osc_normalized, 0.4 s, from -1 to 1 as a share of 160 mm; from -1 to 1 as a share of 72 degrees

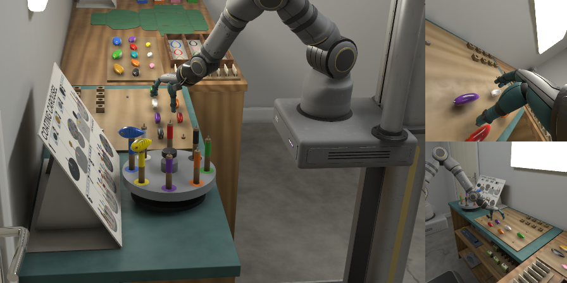R 473 -221 70, 16 -21 -97, 58 -77 26, 76, tips 13 -5 105, 20 84 106, 6 83 105. Base. Camera 619 1561 785, -15 -89 -43, -99 14 5

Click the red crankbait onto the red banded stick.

[-0.057, 0.051, -0.102, 0.000, 0.000, 0.000, -0.90, 0.000, 0.000, 0.000, 0.000, 0.000, 0.000, 0.000, 0.000, 0.000, 0.000, 0.000, 0.000]
